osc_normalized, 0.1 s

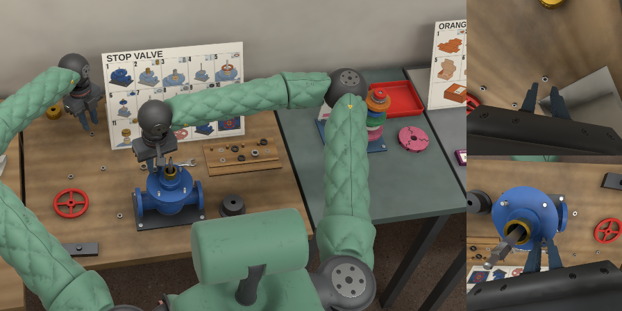R 617 55 941, 0 0 -100, -17 99 0, 14. L 900 190 834, -17 -12 -98, 56 -83 0, 25. Base. Camera -459 309 2437, 56 -25 -79, -29 -95 10

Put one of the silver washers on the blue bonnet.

[0.003, 0.001, -0.010, 0.000, 0.000, 0.000, 0.84, 0.000, 0.000, 0.000, 0.000, 0.000, 0.000, 0.54, 0.000, 0.000, 0.000]
